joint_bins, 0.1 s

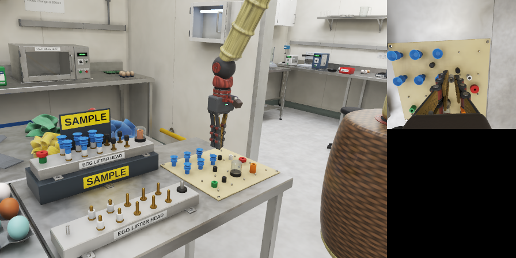R joints -7 34 38 80 0 28 3, 611 71 933, 0 0 -100, 7 -100 0, 13. Torso joints 411. Base. Camera -159 793 1319, 75 -59 -31, -60 -80 5

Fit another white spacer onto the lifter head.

119 127 128 129 127 129 138 1 128 128 128 128
